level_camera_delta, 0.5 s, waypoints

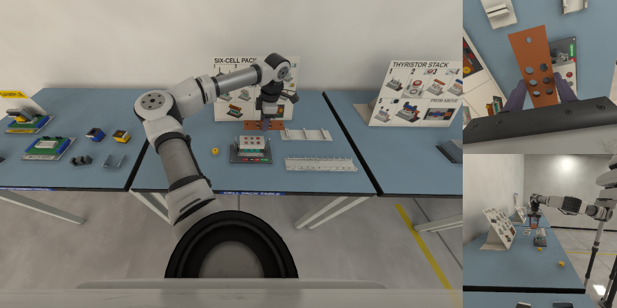R 135 451 498, 0 100 0, -2 0 -100, 52. Base. Head 0 53. Camera 1408, 0 80 60, 100 0 0

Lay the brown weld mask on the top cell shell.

R479501496499500500490 B500500500 E500499
